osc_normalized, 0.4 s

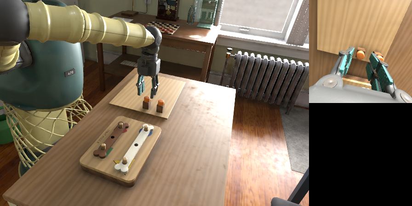R 595 80 95, 1 0 -100, 98 20 0, 46. Camera 1048 -632 597, -42 72 -55, 84 54 6

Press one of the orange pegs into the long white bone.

[-0.001, 0.000, -0.166, 0.000, 0.000, -0.001, 0.19]
